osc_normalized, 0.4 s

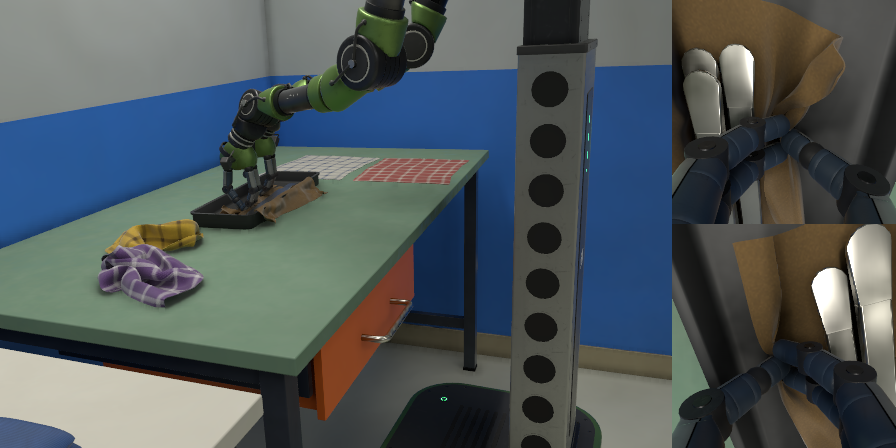R 615 -63 822, 3 0 -100, -100 -1 -3, 0, tips 0 -4 145, 12 1 147, -12 6 147. L 572 88 823, -3 0 -100, 99 10 -3, 0, tips 0 7 146, 12 -5 147, -12 -4 147. Base. Camera -269 1350 1204, 41 -87 -28, -91 -42 -5

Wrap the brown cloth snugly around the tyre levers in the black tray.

[0.054, -0.004, 0.008, 0.007, -0.105, 0.003, 1.00, 0.000, 0.000, 0.000, 0.000, 0.000, 0.000, 0.000, 0.000, 0.000, 0.000, 0.000, 0.000, 0.000, 0.000, 0.000, 1.00, 0.000, 0.000, 0.000, 0.000, 0.000, 0.000, 0.000, 0.000, 0.000, 0.000, 0.000, 0.000]
